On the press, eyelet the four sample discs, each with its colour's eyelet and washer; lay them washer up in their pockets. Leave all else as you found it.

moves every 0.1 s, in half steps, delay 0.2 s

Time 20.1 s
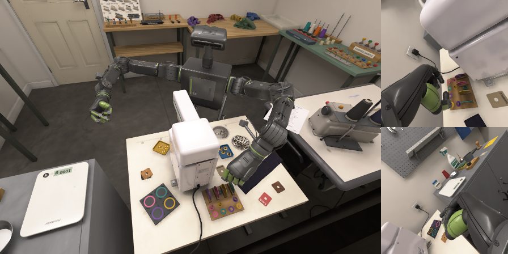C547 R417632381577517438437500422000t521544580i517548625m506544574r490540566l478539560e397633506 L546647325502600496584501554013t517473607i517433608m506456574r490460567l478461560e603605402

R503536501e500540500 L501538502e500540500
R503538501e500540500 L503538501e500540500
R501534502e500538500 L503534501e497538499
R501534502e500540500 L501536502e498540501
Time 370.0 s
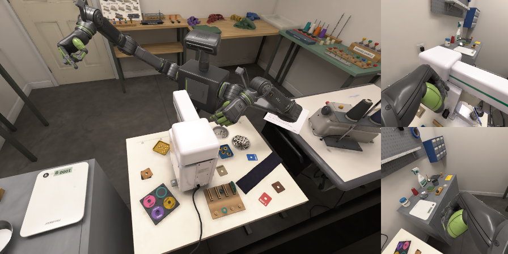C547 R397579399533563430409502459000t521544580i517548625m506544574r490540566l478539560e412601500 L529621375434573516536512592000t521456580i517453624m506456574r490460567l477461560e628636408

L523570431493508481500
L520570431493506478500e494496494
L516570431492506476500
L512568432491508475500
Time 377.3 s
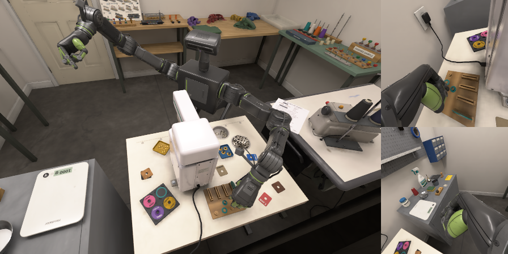C547 R397579399533563430409502459000t521544580i517548625m506544574r490540566l478539560e412601500 L549669314482598512554500584000t521456580i517453624m506456574r490460567l477461560e609636392

hold
hold
Lt500499502i500496501
Lt499501516i498482504
Lt497518538i497465505
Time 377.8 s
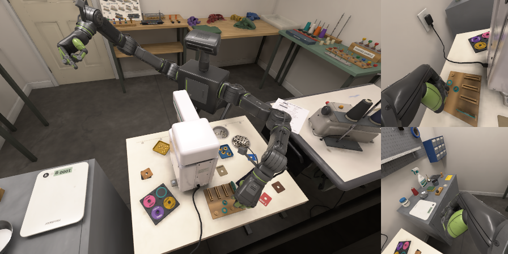C547 R397579399533563430409502459000t521544580i517548625m506544574r490540566l478539560e412601500 L550667313482598512554500584000t521456580i517453624m506456574r490460567l477461560e608635392

Lt494546540i497454501l501500500
Lt495550526i499458497
Lt497538506i500471495
Lt499518498
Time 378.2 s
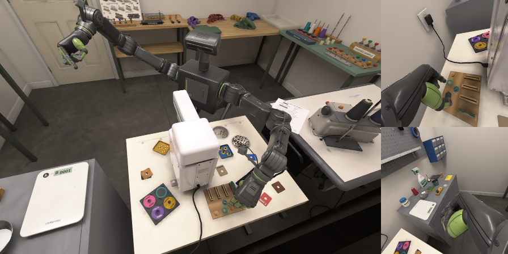C547 R397579399533563430409502459000t521544580i517548625m506544574r490540566l478539560e412601500 L550667313482598512554500584033t517484623i515416629m506456574r490460567l478461560e608635392

hold
hold
hold
hold
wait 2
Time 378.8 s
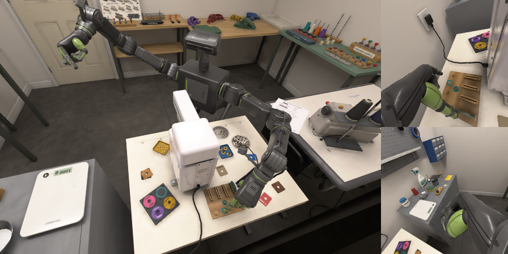C547 R397579399533563430409502459000t521544580i517548625m506544574r490540566l478539560e412601500 L550667313482598512554500584072t515512623i515394624m506456574r490460567l478461560e608635392

hold
L498496501499504498500t500486502i500514502
L498498501497510499500t500484500i500517500e494490499
L495500503496514498500t500486498i500515497
L495498503496518498500t500491492i500512486
L495498503496520498500t501489485i501511484
L495500503493522497500t501490485i502510487
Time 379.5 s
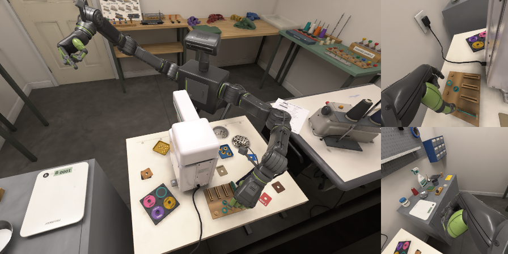C547 R397580399533563430409502459000t521544580i517548625m506544574r490540566l478539560e413601500 L550667313484598511559500581048t515496623i515412624m506456574r490460567l478461560e607634392

L495502503493522497500t501488490i502510495
L492500503494524499500t501489496i501510499
L492500503494524499500t501490499i500505500
L493500504495522496500t500498499i500504500
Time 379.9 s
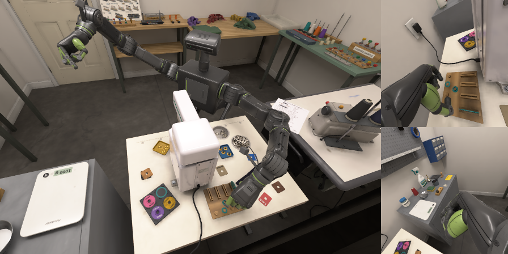C547 R397579399533563430409502459000t521544580i517548625m506544574r490540566l478539560e413601500 L549668313488599510571502570028t516483608i517426608m506456574r490460567l478461560e605635390

L495498503495522496500
L495500503493522497500t500501500
L495502503493522497500t500497500i500501500
L493500504496524498500t501496500
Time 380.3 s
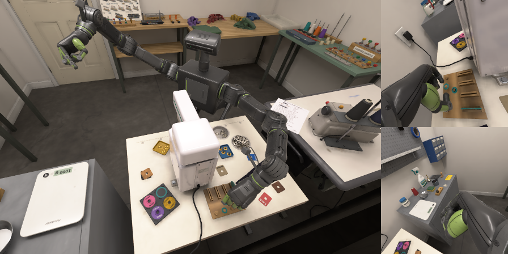C547 R397579399533563430409502459000t521544580i517548625m506544574r490540566l478539560e413601500 L548668313492599508583502556017t517476606i517433608m506456574r490460567l478461560e601635388

L493498504496524498500t500499499i500503499m500500499r500500499
L493500504493522497500t501499500i500500499m499500500
L495500503493522497500t500499500i500502499m500500499
L495500503496522498500i500499500m500500501
